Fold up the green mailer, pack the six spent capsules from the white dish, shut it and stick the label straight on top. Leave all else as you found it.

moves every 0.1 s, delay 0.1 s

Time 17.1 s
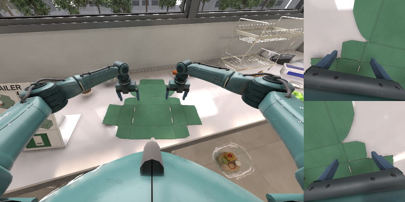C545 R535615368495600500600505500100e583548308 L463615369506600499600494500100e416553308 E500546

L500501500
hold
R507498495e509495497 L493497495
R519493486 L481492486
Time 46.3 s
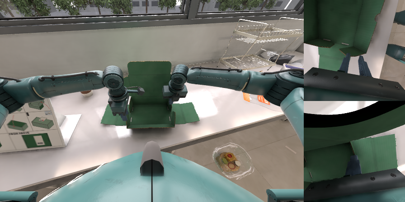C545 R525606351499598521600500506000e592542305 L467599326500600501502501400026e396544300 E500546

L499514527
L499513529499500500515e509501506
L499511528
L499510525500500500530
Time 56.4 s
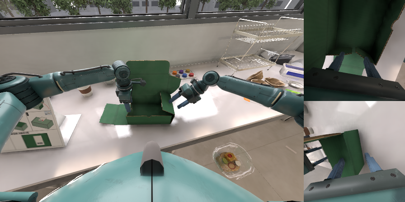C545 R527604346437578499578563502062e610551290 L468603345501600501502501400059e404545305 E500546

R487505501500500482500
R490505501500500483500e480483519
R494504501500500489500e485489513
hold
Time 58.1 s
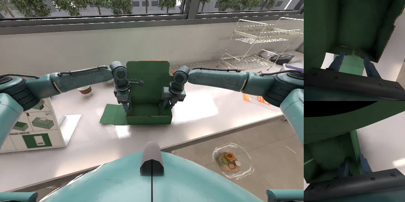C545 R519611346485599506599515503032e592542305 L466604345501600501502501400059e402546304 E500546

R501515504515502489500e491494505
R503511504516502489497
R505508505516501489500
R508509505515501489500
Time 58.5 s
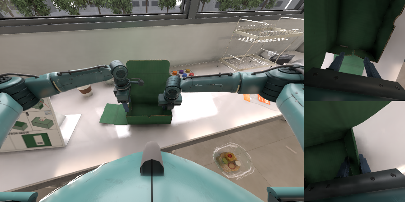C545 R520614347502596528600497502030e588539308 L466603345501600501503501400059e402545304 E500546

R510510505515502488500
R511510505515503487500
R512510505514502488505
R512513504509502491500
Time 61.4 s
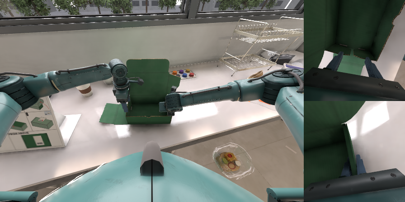C545 R522618348502586551600497501011e588541307 L465601345500600500503500400066e402544304 E500546

L488489502500486500460
L485493503500482500460
L484494501500481500460
L485495501500481500465
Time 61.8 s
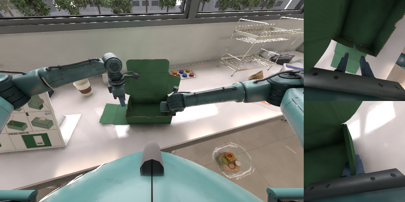C545 R522618348499586551600500502009e591542306 L460596345500600500523500403030e399542302 E500546

L484495501499481500500
L484496502499481500500e490495493
L484498502500482501500
L484500501500482501500
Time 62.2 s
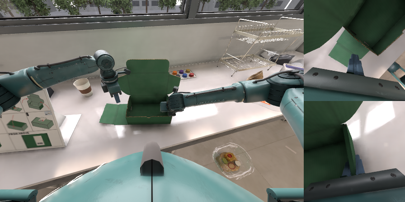C545 R522619348499586551600500502009e591542306 L453594345500600500549500413000e395541299 E500546

L483500500500481500500
L483501500500482500500
L483502501500482500500
L483503501500481500500
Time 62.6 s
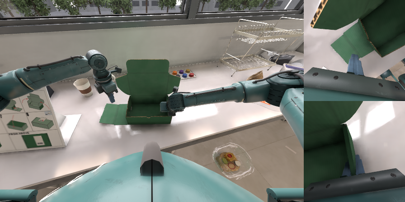C545 R522619348499586551600500502009e591542306 L446594345500600500571500429000e390541296 E500546

L484503500500481500500
L484504500500482500500
L484505500500482500500
L484507500499482501500
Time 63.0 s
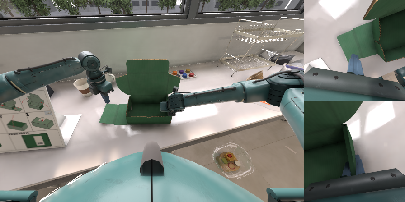C545 R522619348499586551600500502009e591542306 L439595345500600500587500451000e387542292 E500546

L485508500499482501500e494498494
L486510500500481500500e494499494
L488511501500481500500
R502504502503500500500 L489513500500482500500
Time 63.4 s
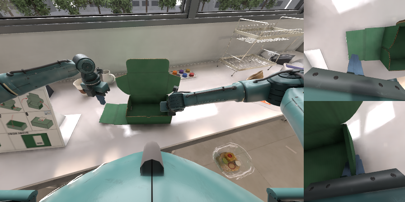C545 R522618348499586551600500502009e591541306 L433597345500600500597500477000e384541289 E500546

L490515500500483500500
L490524500500487500500
L489531500500491500500
R501505503 L492523500
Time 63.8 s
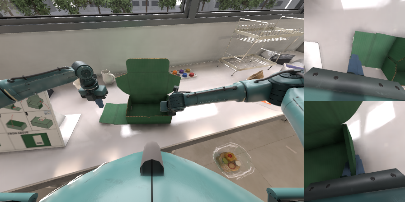C545 R522618348499586551600500502009e591541306 L428606345500600500600500499000e382544287 E500546

hold
L500501501
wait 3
L501500501
hold
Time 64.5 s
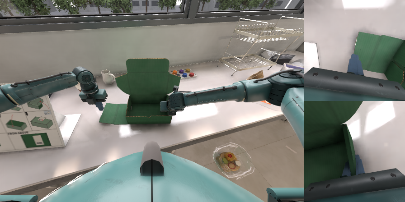C545 R522618348499586551600500502009e591541306 L427610345500600500600500501000e381546286 E500546

hold
hold
L492507502
L485515503
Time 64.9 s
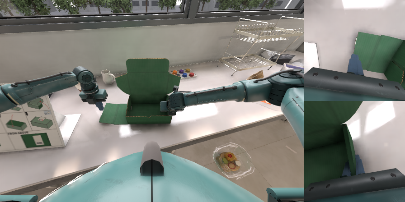C545 R522618348499586551600500502009e591541306 L427610345500600500600500501000e381546286 E500546

L487523502500499500500
L496525500
L504516500
L508505501
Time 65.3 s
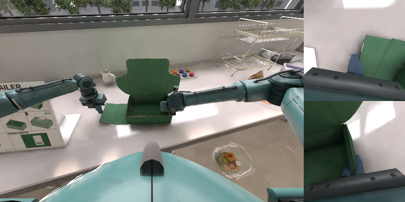C545 R522618348499586551600500502009e591541306 L423619345500600500600500502000e381549285 E500546

L508496502500500495500
L507492501500500488500
L510489500500500483500
L513487500500500481500
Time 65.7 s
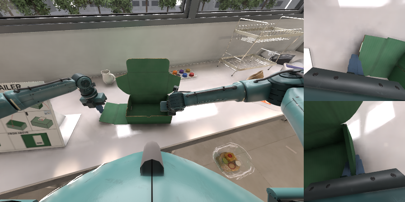C545 R522618348499586551600500502009e591541306 L425617346511599500599489502000e381549284 E500546

L519488500500500481500e495500492
L524492500501500482500e498502496
L528501500500501486500e501505499
L525511501500500492500
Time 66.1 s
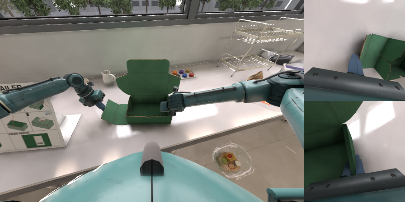C545 R522619348499586551600500502009e591542306 L432613346535594501594465502000e378550280 E500546

L522517501500500499500
R500504502 L522522499499501504500
L517503501
L512477501500500499500
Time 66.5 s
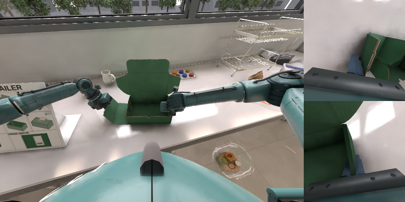C545 R522619348499586551600500502009e591541305 L441619346536593500593464501000e381553283 E500546

L514466501501500496500
L517469501500500495540
L516479501500500491540
L515489501500500486540
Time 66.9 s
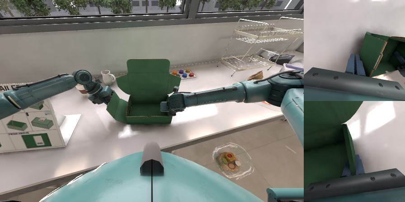C545 R522618348498586551600500502009e592542305 L447606346541591500591459501008e381551284 E500546

L518494501500500487540
L524494501500500490540e503502503
L528496501500500491535
L527500501500499491500
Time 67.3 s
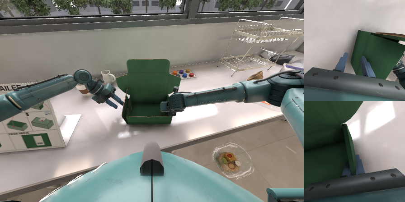C545 R522619348499586551600500502009e591542305 L456603346556583501583444501044e381553284 E500546

L520501501
L515499500500500502505
L515499500500501509500
L515502500500501513489
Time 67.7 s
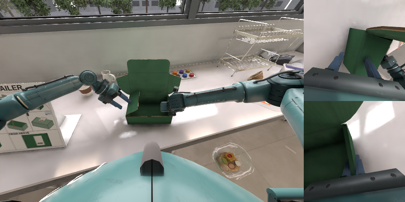C545 R523619348499586551600500502009e591542306 L463602347559581502581441502062e384554286 E500546

L514505499499501516500
L510506499499501517500
L506505500499500511500
L502504500500500505500
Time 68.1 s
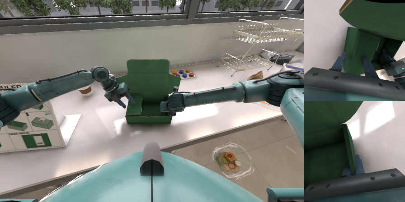C545 R522619348499586551600500502009e591542306 L468603346541591501591459501050e390551294 E500546

hold
hold
L501506501499501506486
L502509501499501511483
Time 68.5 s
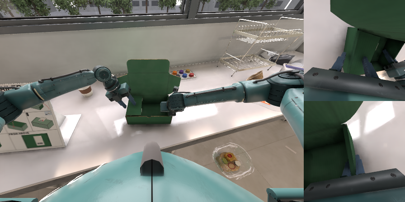C545 R522619348499586551600500502009e591542306 L468603346539592501592461501051e391550295 E500546

L502511501500501514500
L498512501501500515500
L500516501505499514500e514494511
L499519502510499514497
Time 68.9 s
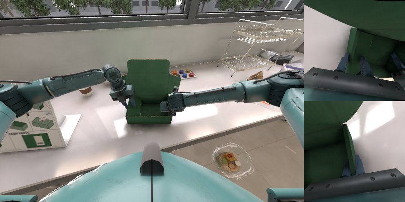C545 R522619348499586551600500502009e591542306 L469607347521598502598479501034e397548300 E500546

L498518502514499514500
L498516503515499513500
L496513503515499512500
L493510503515498512497
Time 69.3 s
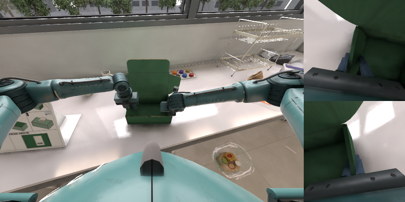C545 R522619348499586551600500502009e591542306 L468612348501598522600499500032e401547303 E500546

L492509503516498512497
L491507504516499512500
L490506503515499512500
L489507503514499511505
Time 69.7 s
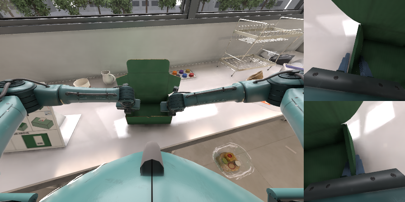C545 R522619348499586551600500502009e591542306 L466615349485589544599515504029e404548304 E500546

L489512502509498508500
L491516502503498505500
L492519501e504505501
L493519500
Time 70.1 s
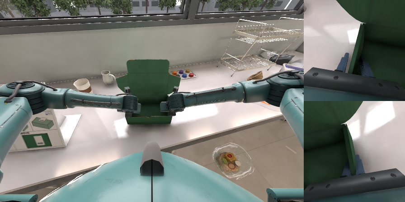C545 R522619349499586551600500502009e591542306 L464617350476582552597524508034e406550306 E500546

L493512500
L493504501
L492497501
L492493502
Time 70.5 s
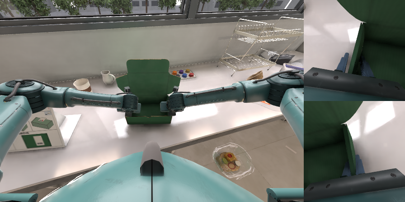C545 R522619348499586551600500502009e591542306 L463616349476583550597524508034e407549306 E500546

L494495502502501501500
hold
hold
hold
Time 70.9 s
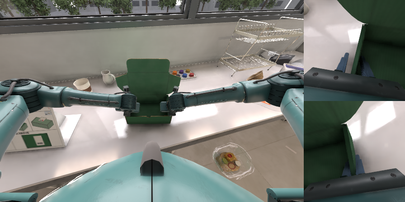C545 R522618348498586552600501502009e591542305 L462615349476582552597524507035e405548305 E500546

L498502502
L498506502
L498510501
L498514501
L497517500
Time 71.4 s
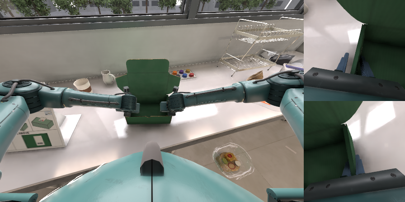C545 R522619349498586551600500502009e591542306 L462616349476582553597524507034e406549305 E500546

R502505501502500499525 L497518500
R502503501 L498517501
R502499501 L498515501
R502484501499500500500 L500507501501500500500
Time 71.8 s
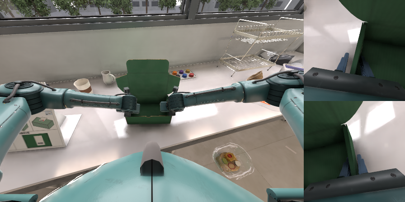C545 R522619349499586551600500502023e591542306 L462617350476583551597524507034e406550306 E500546

R502466502496500500500 L503496501502500499500e500496501
R501454502494501500500 L504479502500501495500e492487498
R503453499494502500520 L505462502497502491500e484480494
R513455493496505500500 L504455501495502488500e481478491
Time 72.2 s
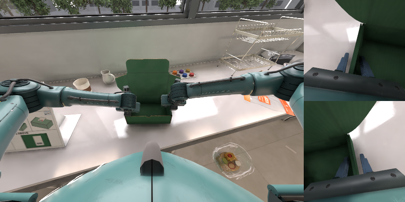C545 R523606349499588547600500502034e593534304 L464613349480584550598520506034e404547304 E500546

R526460488498509500500 L503456499494502488500e482479490
R539471485499511501500 L495459488496501492500
R546481484499511501500 L487465478
R549489482499512500500 L488480483
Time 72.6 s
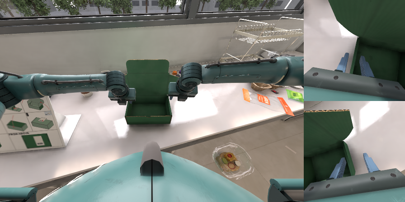C545 R533590345504590543600500491054e602526298 L464596347494590544600505502034e396539300 E500546

R550492483499512500500e533498466 L495494494
R551493484499512500500e533498462
R551493483499511500500
R550493483499511500500 L500500500
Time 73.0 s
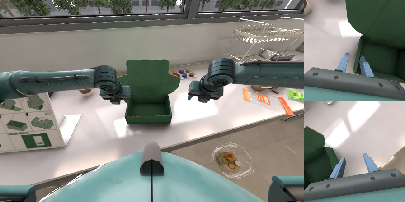C545 R554585337510591541597501474054e617525283 L461590343495590544600505502034e392536297 E500546

R551493483499512500500
R551493483499512500500
R550493483499512500500
R550493483499511500500
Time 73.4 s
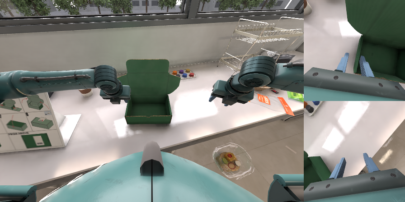C545 R576582330517591538591501458054e628529264 L461590343495590544600505502034e392536297 E500546

R551493484499511500500
R551492484499512500500
R550492483499512500500
R551492483499512500500 L500500500
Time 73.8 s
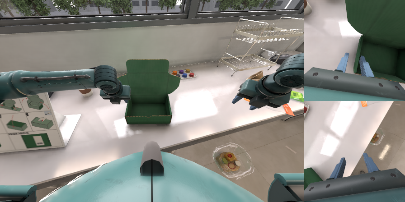C545 R597578323522592533583501444054e633534246 L461590343494590544600505502034e392536297 E500546

R548494484499511500500
R529496490
R511499496
hold
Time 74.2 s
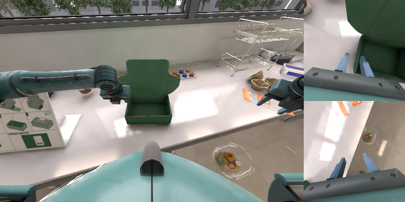C545 R616576317526592529574500433054e633538234 L461590343494590544600505502034e392536297 E500546

hold
R499500501500501500500
hold
hold
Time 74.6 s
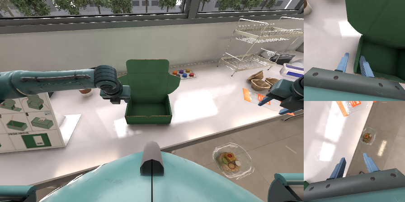C545 R616576317526592529574500432054e633538234 L461590343494590544600505502034e392536297 E500546

L500500499
hold
hold
hold
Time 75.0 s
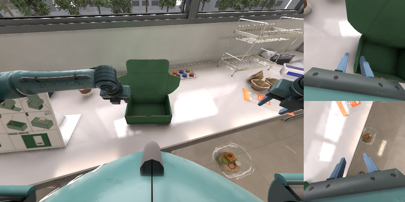C545 R616575317527592529573500432054e633538234 L461590342494590544600505502034e392536297 E500546

B499499502
B498497507
B497493514
B496488522
B495483529
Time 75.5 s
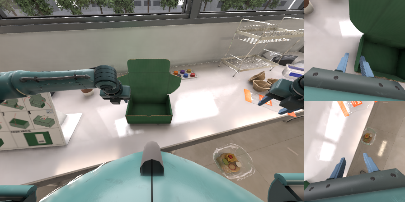C545 R616575317527592529573500432054e633538234 L461590342494590544600505502034e392536297 E500546

B494480536
B492476543
B491473549
B491470555
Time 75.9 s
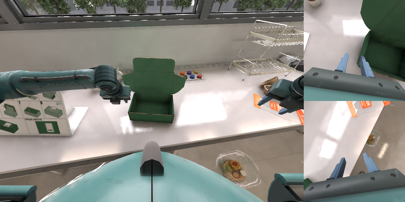C545 R616575317527592529573500432054e633538234 L461590342495590544600505502034e392536297 E500546

B490468559
B490465563
B489463567
B489461570
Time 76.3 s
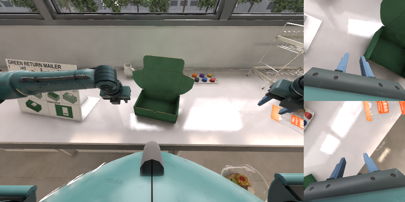C545 R616575317527592529573500432054e633538234 L461590342495590544600505502034e392536297 E500546

B488461571
R500500500 B488460573
B489460573
B489460572
